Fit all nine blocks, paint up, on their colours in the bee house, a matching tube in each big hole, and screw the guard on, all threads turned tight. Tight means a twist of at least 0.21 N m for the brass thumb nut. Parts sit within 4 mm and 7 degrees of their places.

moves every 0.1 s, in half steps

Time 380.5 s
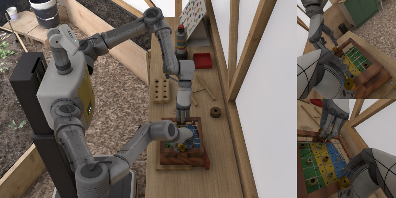C543 R514784466500600500581500559031t515527634i526574635m507574636r489544571e436718385 L517784512500600500512500599031t515473634i526426636m507426636r489456571e490712615

R501502502500504500500t501505501i500495500m500494500 L499502504500504500500t501494500i500506500m500506500
R501502502500504500500t501504500i500495500 L499502504500504500500i500506500m500506500
R499498502500504500500t501505500i500495500m500495500 L499500504500504500500t500499500i500501500m500501500
R499498502500506500500t500503500i500498500m500499500 L497500503500506500500t501490497i499505498m500504497r500500499
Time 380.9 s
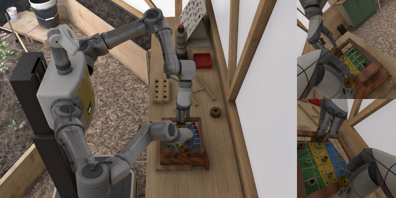C543 R515785466500600500582500557023t515531634i526570636m507569636r489544571e437718385 L517785513500600500514500599022t515469635i526431636m507431636r489456571e490713615

R498498501500510500500t501515496i499493498m500493497r500500499 L497500503500510500500t502477492i498511496m500510495r500500497
R497498503500530500500t503528489i498487495m499486493r500500497 L498498501499530498500t503468487i497516494m499515493
R497498503499548498500t503532486i497485494m499485492 L498498501499548498500t504466485i497518494m499517493r500500497
R497498503499538498500t503528489i498486495m499486494r500500497 L498498501500538500500t504465484i497519493m499517492r500500497
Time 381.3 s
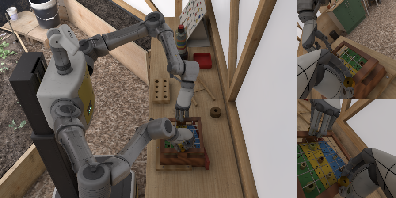C543 R515785465500600500590500544019t516533634i526568635m507567635r489544569e438720385 L517785513500600500529500596018t516466634i525431635m506433634r489456569e492719613

Rt503528489m500487494r500500497 L496498501t504465484i498520492r500500497
R497496505t503529489m500490496r500500497 L494496502500504500500t503470488i498518494m500512495r500500497
Rt502527490i496487496r500500497 Lt503469487i498519493r500499497
Rt502526490i496488496m500491496r500501497 Lt502471488i497517494m501511495r500499497
